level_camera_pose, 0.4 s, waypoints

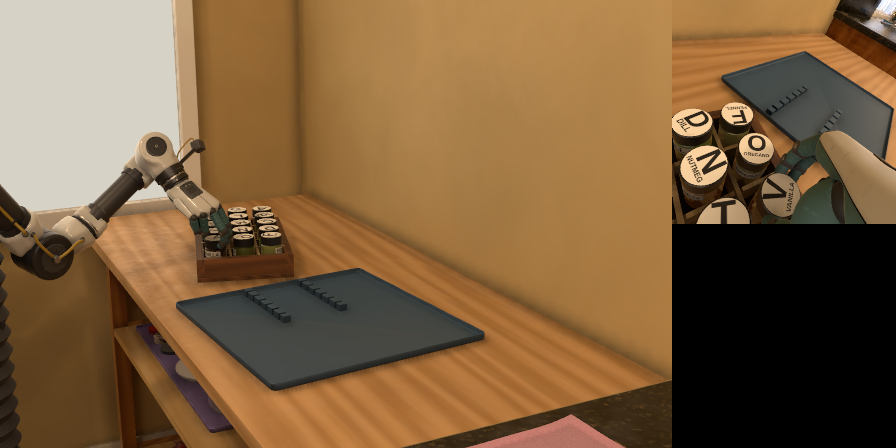R -266 553 1919, 17 97 19, 74 0 -67, 38, tips 16 22 124, 24 75 125, 6 76 125, -10 43 56, -22 42 51. Base. Camera 637, 0 26 96, 100 1 0
R434638730517597519574500433038t500500500i500500500m500500500r500500500l500500500 B500500500

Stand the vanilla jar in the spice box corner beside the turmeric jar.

R434639730517597519575500434040t500498500i500502500m500502500r499500499
